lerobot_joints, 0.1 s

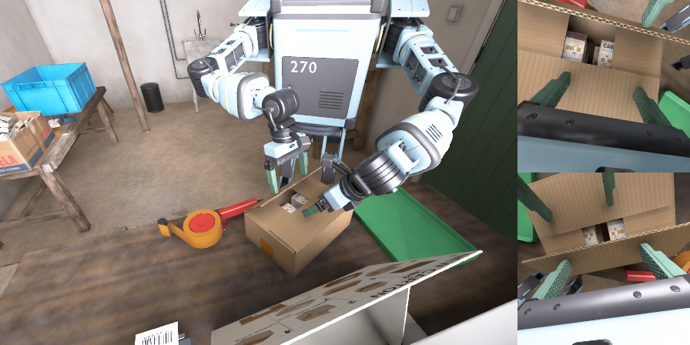R joints 85 16 -85 85 73 -78 9, 496 -6 165, 10 18 -98, 86 -51 0, 110. L joints 84 21 -90 55 116 -76 -95, 518 87 120, -30 -50 -81, -85 52 0, 101. Torso joints 503. Base. Camera 1029 85 586, -76 -26 -59, -31 95 -2
{"right_j1.pos": 85.1, "right_j2.pos": 16.4, "right_j3.pos": -84.5, "right_j4.pos": 85.1, "right_j5.pos": 73.1, "right_j6.pos": -77.5, "right_j7.pos": 9.1, "right_grip.pos": 100, "left_j1.pos": 83.5, "left_j2.pos": 20.6, "left_j3.pos": -89.8, "left_j4.pos": 55.3, "left_j5.pos": 116.4, "left_j6.pos": -75.8, "left_j7.pos": -94.7, "left_grip.pos": 91, "t1.pos": 503.5, "forward.pos": 0.0, "left.pos": 0.0, "turn_left.pos": 0.0}

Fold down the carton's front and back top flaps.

{"right_j1.pos": 82.2, "right_j2.pos": 14.3, "right_j3.pos": -85.2, "right_j4.pos": 81.3, "right_j5.pos": 69.3, "right_j6.pos": -72.3, "right_j7.pos": 8.6, "right_grip.pos": 100, "left_j1.pos": 83.1, "left_j2.pos": 20.6, "left_j3.pos": -89.9, "left_j4.pos": 55.4, "left_j5.pos": 116.2, "left_j6.pos": -75.2, "left_j7.pos": -94.8, "left_grip.pos": 91, "t1.pos": 502.8, "forward.pos": 0.1, "left.pos": 0.0, "turn_left.pos": 0.0}
